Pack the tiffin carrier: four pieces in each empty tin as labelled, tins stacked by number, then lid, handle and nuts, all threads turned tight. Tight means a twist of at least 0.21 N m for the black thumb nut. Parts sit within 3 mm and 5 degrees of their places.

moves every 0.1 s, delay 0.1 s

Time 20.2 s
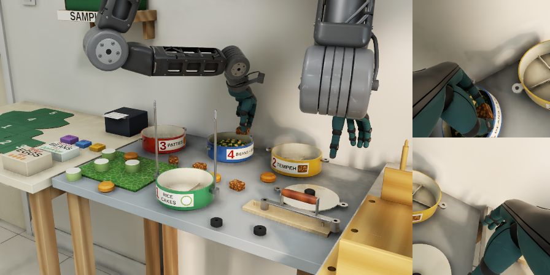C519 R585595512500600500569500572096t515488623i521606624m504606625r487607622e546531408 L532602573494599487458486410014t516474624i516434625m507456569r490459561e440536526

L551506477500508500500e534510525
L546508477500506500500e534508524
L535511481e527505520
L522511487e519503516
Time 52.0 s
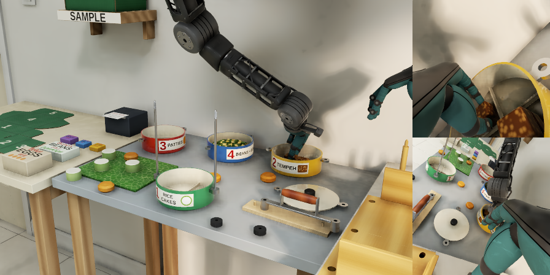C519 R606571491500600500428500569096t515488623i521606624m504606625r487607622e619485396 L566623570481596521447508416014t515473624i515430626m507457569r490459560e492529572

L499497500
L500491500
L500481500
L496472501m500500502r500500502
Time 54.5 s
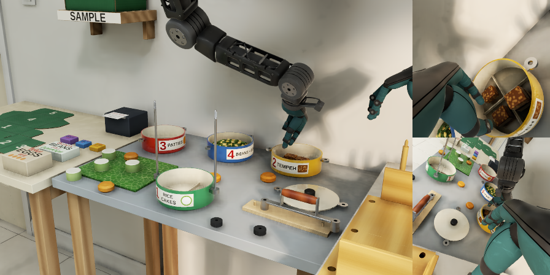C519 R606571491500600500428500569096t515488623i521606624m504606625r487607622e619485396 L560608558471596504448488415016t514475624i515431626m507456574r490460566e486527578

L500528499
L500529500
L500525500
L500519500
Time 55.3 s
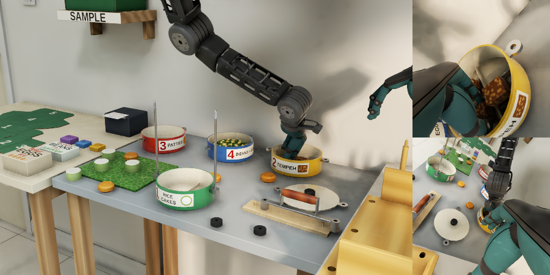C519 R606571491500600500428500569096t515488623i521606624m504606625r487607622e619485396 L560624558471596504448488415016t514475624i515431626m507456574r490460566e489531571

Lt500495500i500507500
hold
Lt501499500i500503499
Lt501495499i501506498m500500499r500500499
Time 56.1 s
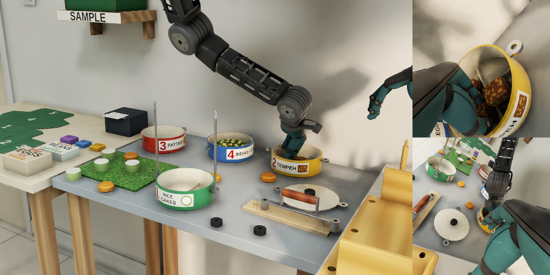C519 R606571491500600500428500569096t515488623i521606624m504606625r487607622e619485396 L559623558471596504448488415013t515473625i515434626m507456571r490460563e489531572

Li501506499m500500497r500499498
hold
hold
L498500502500501500500
L498501503500502500500
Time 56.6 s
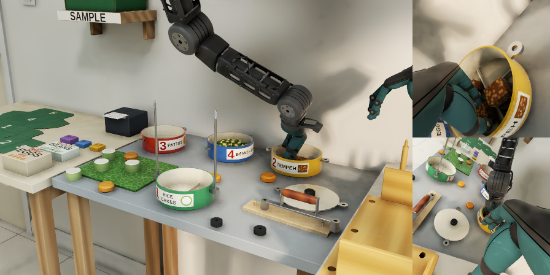C519 R606571491500600500428500569096t515488623i521606624m504606625r487607622e619485396 L560623558471596504448488415013t515473625i515434626m507456568r490459561e489530572

hold
L500501501
L500500500
hold
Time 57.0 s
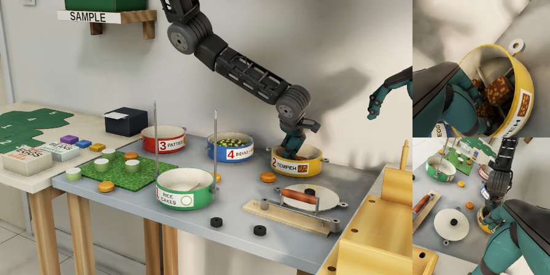C519 R606571491500600500428500569096t515488623i521606624m504606625r487607622e619485396 L559623558471596505447488416013t515473625i515434626m507456568r490459561e488530572

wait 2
Lt500496499i501504499
Lt500499500i500501500
Lt500501500i500499500
Lt500503500i500497500
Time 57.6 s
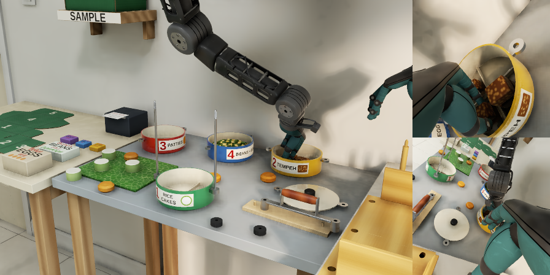C519 R606571491500600500428500569096t515488623i521606624m504606625r487607622e619485396 L559623559471596505447488416013t515474625i515434626m507456568r490459561e488530573

Lt500504500i500496500
hold
Lt500501500
hold
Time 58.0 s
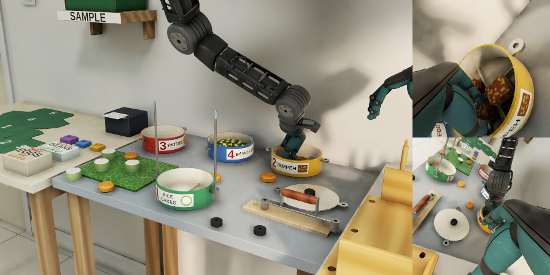C519 R606571491500600500428500569096t515488623i521606624m504606625r487607622e619485396 L559623558471596505447488416018t514478625i515432626m507456568r490459561e488530573

Li499497500
L500498500i499496500
L500495500
L500486501e499495508
L499476501t500499500i501500500m500500502r500500502e497493513
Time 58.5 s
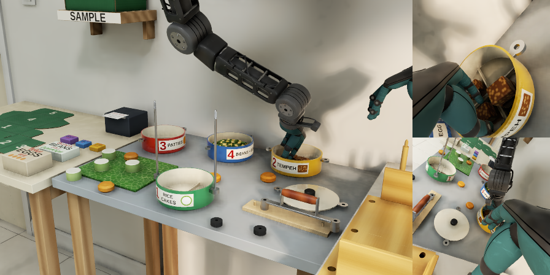C519 R606571491500600500428500569096t515488623i521606624m504606625r487607622e619485396 L559622558471596505447488416020t514477625i514428626m507456568r490459561e487530573

L493470503i500502500m500500504r500501503
L485471506t500498500m499500505r500501504
L481480510i500502499m499501503
L483491513m500500502r500500502
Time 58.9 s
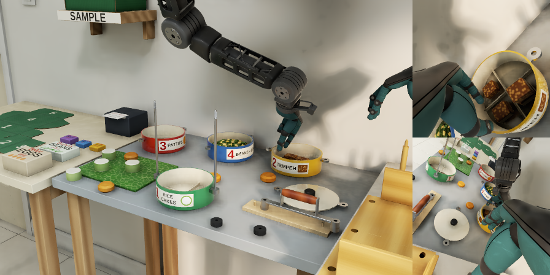C519 R606571491500600500428500569096t515488623i521606624m504606625r487607622e619485396 L555610560471596505447488416018t515476625i515429626m506456572r490460564e483527579

L489499508i500501500
L496500503
Li500501500
hold
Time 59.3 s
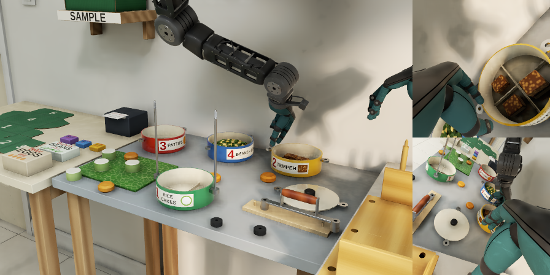C519 R606571491500600500428500569096t515488623i521606624m504606625r487607622e619485396 L551609563471596505447488416017t515475625i515430626m507456574r490460566e478525582

hold
hold
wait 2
L503495497500501496500t500501500i500499500
L508490494499501490500
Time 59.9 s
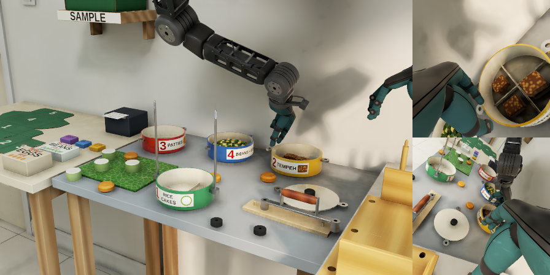C519 R606571491500600500428500569096t515488623i521606624m504606625r487607622e619485396 L552609563471596505447488416016t515475625i515431625m507456574r490460566e478525583

L515490489497502484500i500499500e492497505
L522493485496503481500
L525496484496504480500
L523499485496504480500
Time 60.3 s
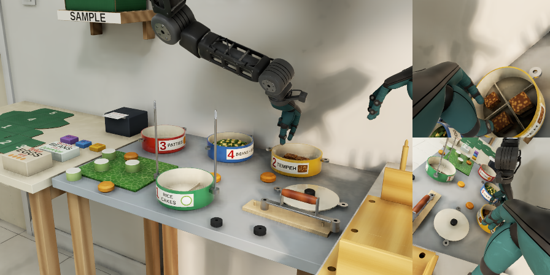C519 R606571491500600500428500569096t515488623i521606624m504606625r487607622e619485396 L560605558494600501442497418018t514476625i515430625m507456574r490460566e475525584

L516504490496503484500
L509507494497503489500
L504506497
L501503499
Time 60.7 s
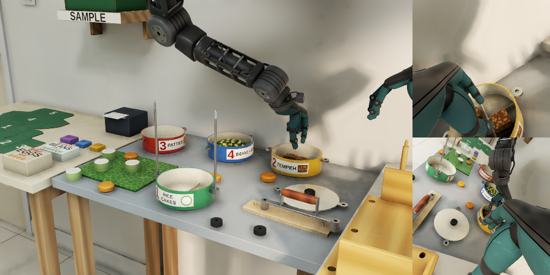C519 R606571491500600500428500569096t515488623i521606624m504606625r487607622e619485396 L566607554514599496439505421018t514476625i515430625m507456574r490460566e473526582

L500500500500500499500
hold
hold
L500508500
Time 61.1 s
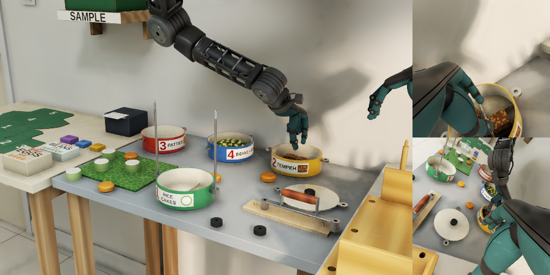C519 R606571491500600500428500569096t515488623i521606624m504606625r487607622e619485396 L566607554515599496439506421018t514476625i515430625m507456574r490460566e472526582

L500516500
L500520499e506504494
L500520500e507503495
L501518501
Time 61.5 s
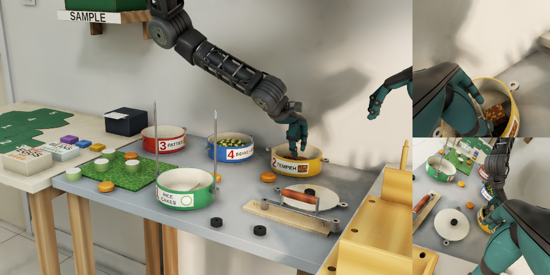C519 R606571491500600499428500569096t515488623i521606624m504606625r487607622e619485396 L566613553515599496439506421018t514476625i515430625m507456574r490460566e473528580

L500515500
hold
L500503500
hold
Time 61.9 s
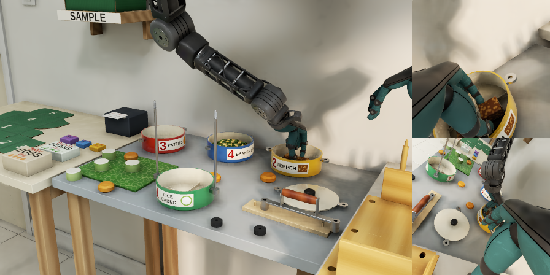C519 R606571491500600500428500569096t515488623i521606624m504606625r487607622e619485396 L566618554515599496439506421018t514476625i515430625m507456574r490460566e475529578

hold
Lt501493500i500505500
hold
Lt500493500i500505500
Lt500497499i500503499
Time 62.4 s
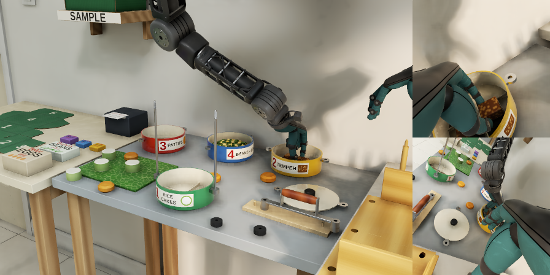C519 R606571491500600500428500569096t515488623i521606624m504606625r487607622e619485396 L567618554515599496439506421013t515472625i515432626m507456574r490460566e475529578

L500498501t500495498i500505498m500500498r500500498
L502490503m500500497r500500497
L505482508500499500500t501493498i501506499m500500497r500500497
L513480519501496499500m500500497r500500497
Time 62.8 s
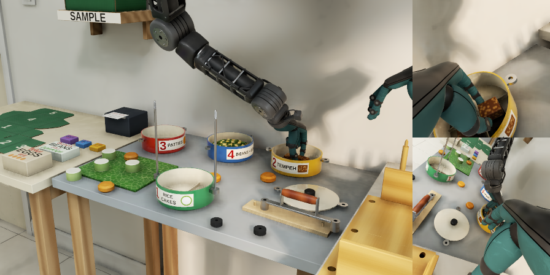C519 R606571491500600500428500569096t515488623i521606624m504606625r487607622e619485396 L567616554515599496439506421012t515472624i515433625m507456571r490460563e475528579

L518483529502494499500e509493509
L517486526503494499500
L511489518502495499500
L504494507501497499500
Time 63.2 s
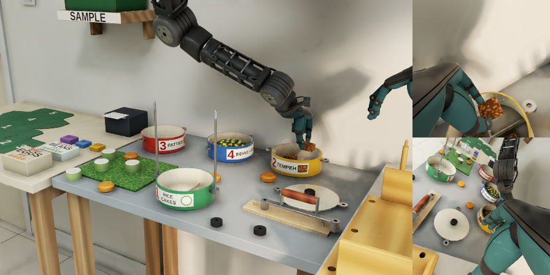C519 R606570491500600500428500569096t515488623i521606624m504606625r487607622e619485396 L574609564516599500445509417011t515471624i515433625m507456569r490460561e478526582

L501498503
hold
hold
L500509499
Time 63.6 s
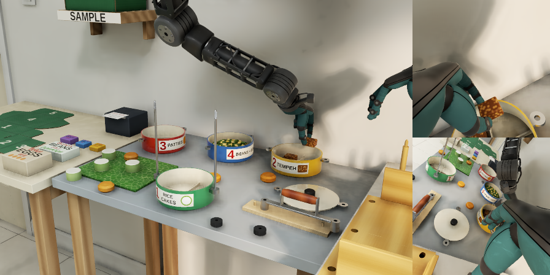C519 R606571491500600500428500569096t515488623i521606624m504606625r487607622e619485396 L574608566517599501447510416011t515471624i515433625m507456569r490460561e478526582

L500519498
L500528498
L500530499
L500525500e509505490
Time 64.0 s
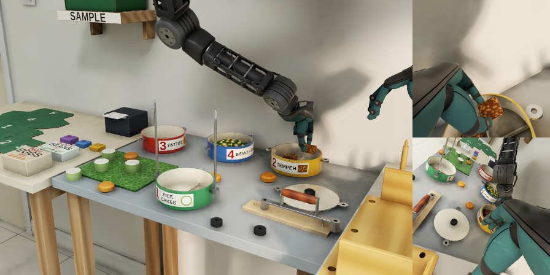C519 R606571491500600499428500569096t515488623i521606624m504606625r487607622e619485396 L574617565517599501447510416011t515471624i515433625m507456569r490460561e480529577

L500518500500499500500e508503493
L500509500
hold
L500500500t500494499m500500499r500499499
